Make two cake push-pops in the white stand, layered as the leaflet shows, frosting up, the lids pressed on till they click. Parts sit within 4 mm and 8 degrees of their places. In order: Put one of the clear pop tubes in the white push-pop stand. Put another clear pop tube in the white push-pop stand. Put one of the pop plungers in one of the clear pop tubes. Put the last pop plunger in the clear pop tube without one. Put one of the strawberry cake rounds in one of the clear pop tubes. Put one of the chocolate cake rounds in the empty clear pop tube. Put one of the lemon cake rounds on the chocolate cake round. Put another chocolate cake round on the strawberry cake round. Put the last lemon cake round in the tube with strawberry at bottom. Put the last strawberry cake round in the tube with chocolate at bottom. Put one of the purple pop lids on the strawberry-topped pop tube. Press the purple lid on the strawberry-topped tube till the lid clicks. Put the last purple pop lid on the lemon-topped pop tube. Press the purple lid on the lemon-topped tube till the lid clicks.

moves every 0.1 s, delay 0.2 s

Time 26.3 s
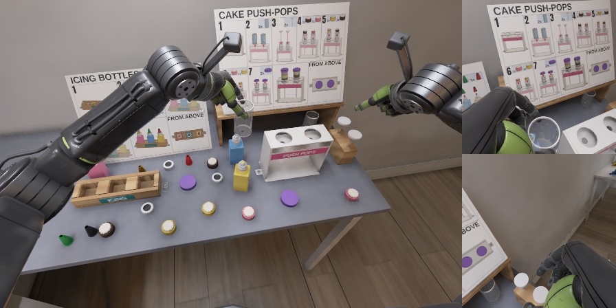C549 R586588374469579553587500550026t515518624i515575626m506543574r490540566l479539559e625564274 L511581367559580503507499400026t515482624i516425625m506455563r490457556l478458551e427573302 E490548

L518515514
L506522505
L499516500
L498505498
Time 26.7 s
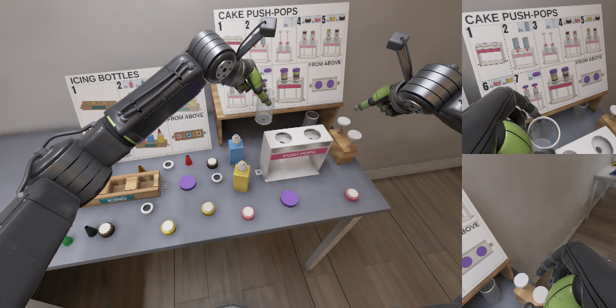C549 R586588374469579553587500550026t515518624i515575626m506543574r490540566l479539559e624564274 L522584375559581503507499400026t515482624i516425625m506455563r490457556l478458551e437573304 E490548

Lt503474493
hold
hold
hold
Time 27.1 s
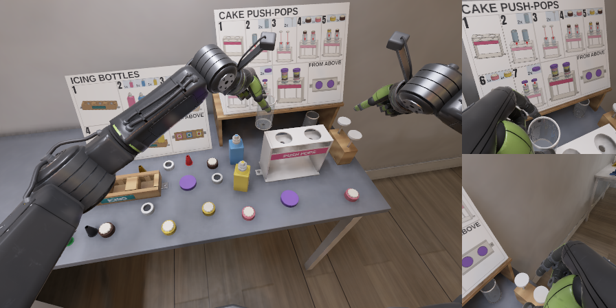C549 R586588374469579553587500550026t515518624i515575626m506543574r490540566l479539559e625564274 L523587375559580504507500400026t516482624i516425625m506455563r490457556l478458551e437574304 E490548

L498499499
L497499499
hold
hold
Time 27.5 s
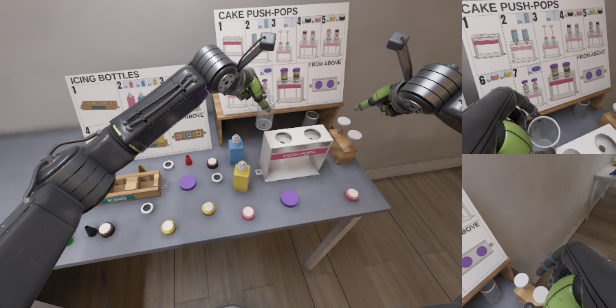C549 R586588374469579553587500550026t515518624i515575626m506543574r490540566l479539559e625564274 L522587375559580504507500400026t516481624i516425625m506455563r490457556l478458551e437574303 E490548

hold
L510502499494500499500e510487504
L521505500487500499500e525478507
L525506500484500499500e533476506
L525507499484500499500e535476503
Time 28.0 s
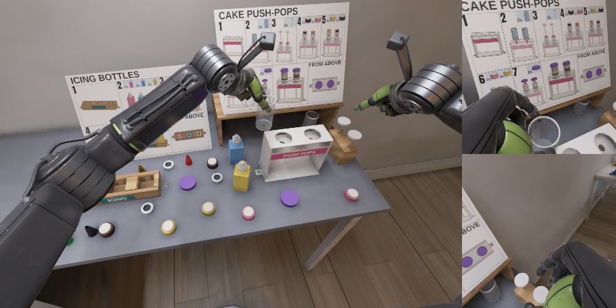C549 R586588374469579553587500550026t515518624i515575626m506543574r490540566l479539559e625564275 L526589375560580499507493400026t516481624i516425625m506455563r490457556l478458551e442569305 E490548

L521505500486500499500e536478500
L516503500489500499500e533481498
L508505500494500499500e521489498
L502506500e510497499
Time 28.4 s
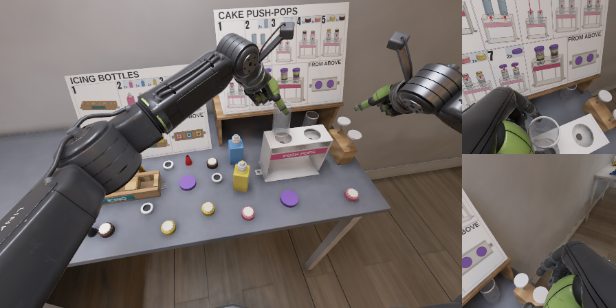C549 R586588374469579553587500550026t515518624i515575626m506543574r490540566l479539559e624564274 L536592375561577480506470405026t516481624i516425625m506455563r490457556l478458551e455560305 E490548

L499506500e505498500
L498505501501499500500
L498504500502499500500
L499504498505500501500e495501501
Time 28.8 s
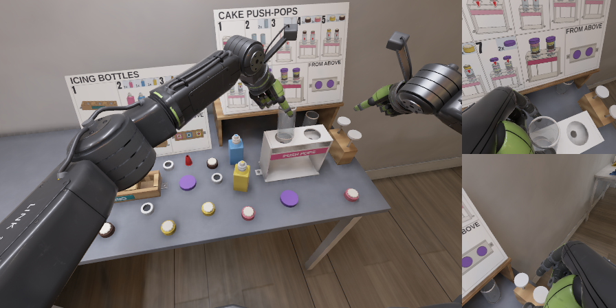C549 R586588374469579553587500550026t515518624i515575626m506543574r490540566l479539559e625564274 L538595375561576478506467406026t516481624i516425625m506455563r490457556l478458551e457559305 E490548

L499501495509500501500e486499503
L499499492512500501500e480497503
L499500489514500501500e478497502
L499502488515500501500t500475494i502526493e480499501
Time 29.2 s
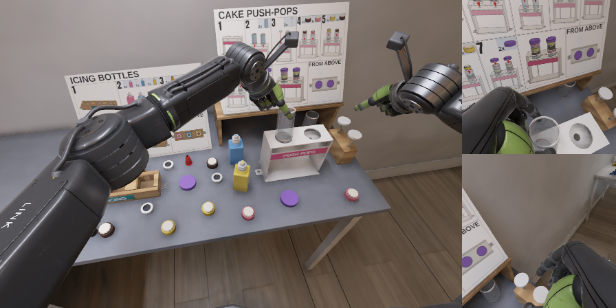C549 R586588374469579553587500550026t515518624i515575626m506543574r490540566l479539559e624564274 L538596375561578486507477403026t517481624i516425625m506455563r490457556l478458551e450559306 E490548

L499504488513500501500
L500504489510500500500
L501505491506500500500
L500505494
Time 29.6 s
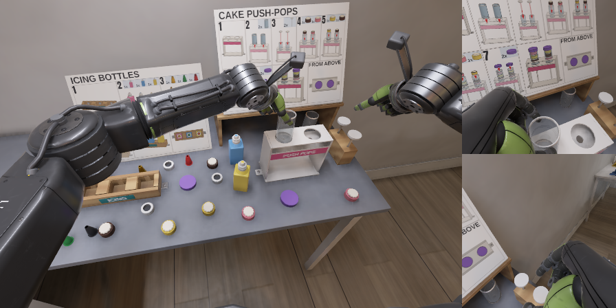C549 R586588374469579553587500550026t515518624i515575626m506543574r490540566l479539559e625564275 L538598371559580502507497400026t518481624i514425625m506455563r490457556l478458551e443560307 E490548

L500504497500501500500
L499503498t499475494
L499502498
L499500498
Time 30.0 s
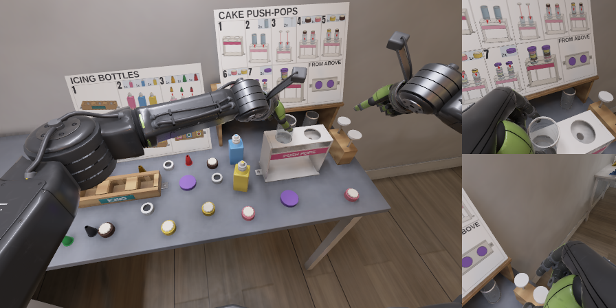C549 R586588374469579553587500550026t515518624i515575626m506543574r490540566l479539559e625564275 L538600370559580504507500400026t517481624i514425625m506455563r490457556l478458551e442561306 E490548

hold
hold
Lt500487498i502513498
Lt501500500i500501500
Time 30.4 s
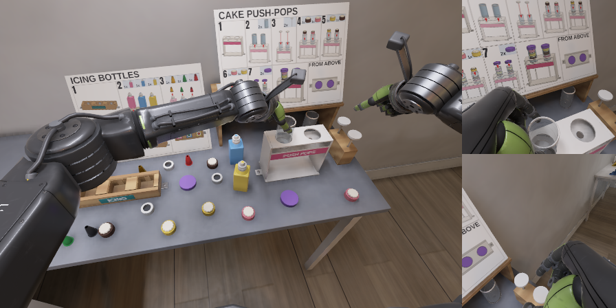C549 R586588374469579553587500550026t515518624i515575626m506543574r490540566l479539559e625564275 L538601370559580504507500400026t516481624i514425625m506455563r490457556l478458551e442561306 E490548

Lt500502500i500498500
Lt500504500i500496500
Lt499509500i500491500m500501503r500501502l500501501
Li500491500m500500506r500503503l501503503
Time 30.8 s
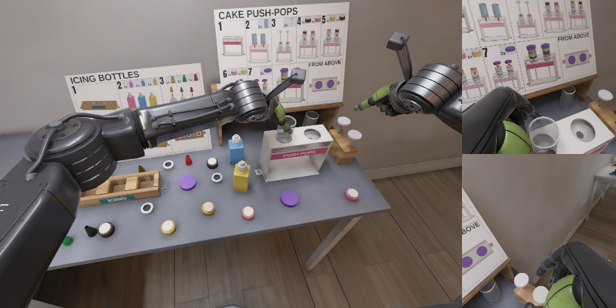C549 R586588374469579553587500550026t515518624i515575626m506543574r490540566l479539559e625564275 L538601370559580504507500400030t516484624i514423625m506455563r490457556l478458551e442561306 E490548

Lt500505500i501495500m500500506r500502506l500501504
Lt500501500i501500500m500500506r500501504l500501503
Lt500499500m500501505r500500503l500499504
Lm500501504r500499504l501501504
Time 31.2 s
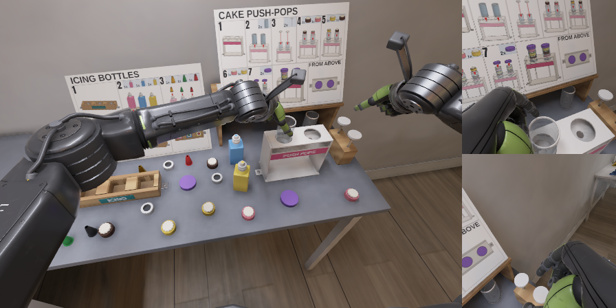C549 R586588374469579553587500550026t515518624i515575626m506543574r490540566l479539559e625564275 L538601370559580504507500400041t516492624i515415625m506456570r490460561l478460555e442561306 E490548

Lm500500503l501501504
Lr500500502
Lr500500502
L497492498500499500500t499501500i500499500r500501501
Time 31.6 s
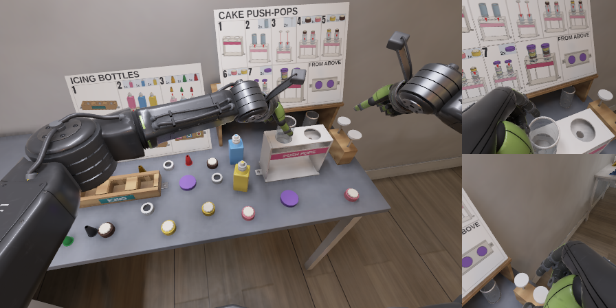C549 R586588374469579553587500550026t515518624i515575626m506543574r490540566l479539559e625564275 L538601370559580504507500400039t515491624i515416625m506456574r490459565l479461559e442561306 E490548

L493479497500497500500t500501500
L482474495500493499500e487484501
L467478492499488498500
L456485490499484498500
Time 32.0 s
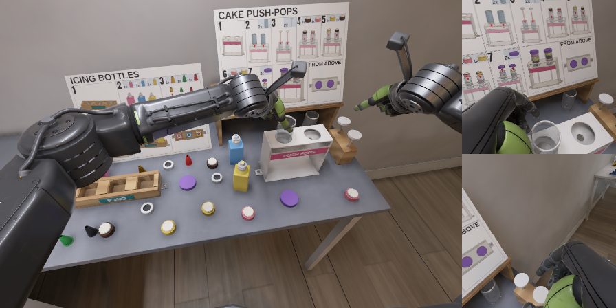C549 R586588374469579553587500550026t515518624i515575626m506543574r490540566l479539559e624564274 L534594369560580507512500401040t515491624i515415625m506456574r490460566l479461559e438558306 E490548

L450491489499483499500
L449494488498483499500e468498493
L450495488498482498500e470496492
L451494489498481498500e472497491
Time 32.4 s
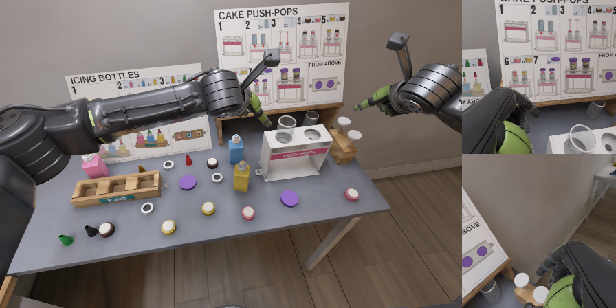C549 R586588374469579553587500550026t515518624i515575626m506543574r490540566l479539559e625564275 L514590366558579520536497407041t515491624i515415625m506456574r490460566l479461559e423556304 E490548

L451495489498482498500e473497490
L450494489499482499500
L449495488498481499500
L450494489498481498500
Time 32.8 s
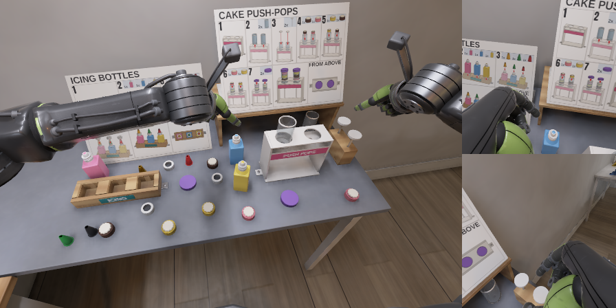C549 R586587374469579553587500550026t515518624i515575626m506543574r490540566l479539559e625564275 L493587362553578534560494421041t515491624i515415625m506456574r490460566l479461559e410554299 E490548

L451495489498482498500e478497487
L451495489498482499500e477494486
L450495489498482499500e478495485
L451496489498482499500
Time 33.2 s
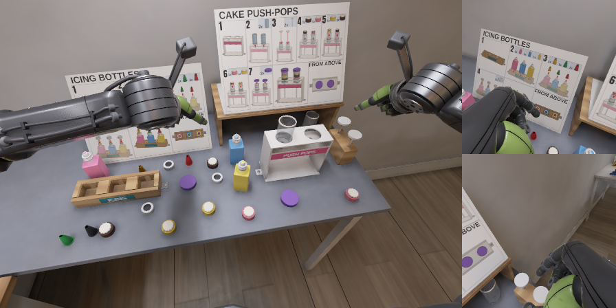C549 R586588374469579553587500550026t515518624i515575626m506543574r490540566l479539559e625564275 L471585358543577546580491441041t515491624i515415625m506456574r490460566l479461559e399553293 E490548

L451493490499481498500
L451494490498481498500
L451495489498482499500e481497483
L451495489498482499500e483496484
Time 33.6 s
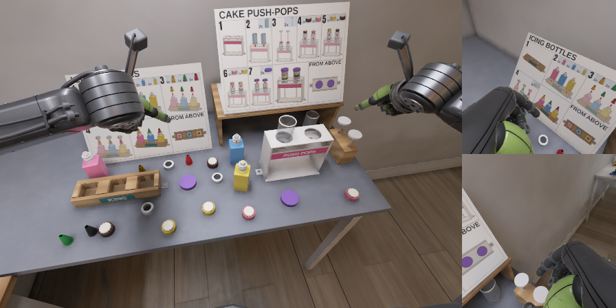C549 R587587374469579553587500550026t515518624i515575626m506543574r490540566l479539559e625564275 L449583355531578554593487465041t515491624i515415625m506456574r490460566l479461559e390553286 E490548

L451494490498481498500e484496482
L452494490499481498500e485498483
L453494490499482499500e487499484
L458495491499484499500e489499486
